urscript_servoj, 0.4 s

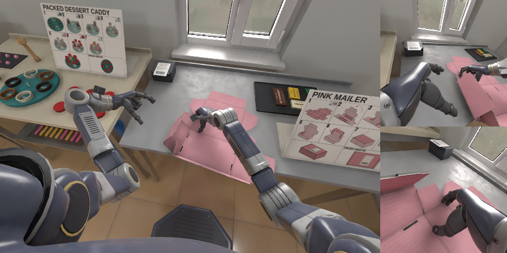R joints 1 29 -38 71 18 -52 22, 547 52 779, -4 25 -97, 95 31 4, 66, tips 17 7 125, 24 87 126, 6 88 126, -10 40 66, -21 39 59. L joints 22 26 21 84 52 -104 -14, 481 267 912, -7 -76 -65, -100 10 0, 96, tips 15 12 123, 24 -106 124, 6 -106 125, -10 -41 66, -21 -39 59. Torso joints 581. Base. Head 10 57. Camera 99 14 1429, 54 10 -83, 18 -98 0
servoj([0.0133, 0.5062, -0.6661, 1.2320, 0.3112, -0.9153, 0.3793]) # right
rq_move(80) # right
set_thumb([0.017, 0.007, 0.125]) # right
set_index([0.024, 0.087, 0.126]) # right
set_middle([0.006, 0.088, 0.126]) # right
set_ring([-0.010, 0.040, 0.066]) # right
set_little([-0.021, 0.039, 0.059]) # right
servoj([0.3898, 0.4475, 0.3660, 1.4701, 0.9068, -1.8083, -0.2402]) # left
rq_move(0) # left
set_thumb([0.015, 0.012, 0.123]) # left
set_index([0.024, -0.106, 0.124]) # left
set_middle([0.006, -0.106, 0.125]) # left
set_ring([-0.010, -0.041, 0.066]) # left
set_little([-0.021, -0.039, 0.059]) # left
set_torso([0.581])
set_base([0.000, 0.000, 0.0000])
set_head([0.1821, 0.9862])

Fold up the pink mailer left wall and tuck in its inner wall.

servoj([-0.0108, 0.6550, -0.6641, 0.9900, 0.5604, -0.8335, 0.1173]) # right
rq_move(103) # right
set_thumb([0.008, 0.012, 0.123]) # right
set_index([0.024, 0.088, 0.125]) # right
set_middle([0.006, 0.092, 0.126]) # right
set_ring([-0.010, 0.041, 0.066]) # right
set_little([-0.021, 0.039, 0.060]) # right
servoj([0.3893, 0.4508, 0.3649, 1.4648, 0.9047, -1.8066, -0.2399]) # left
rq_move(1) # left
set_ring([-0.010, -0.041, 0.065]) # left
set_base([0.000, 0.000, -0.0005])
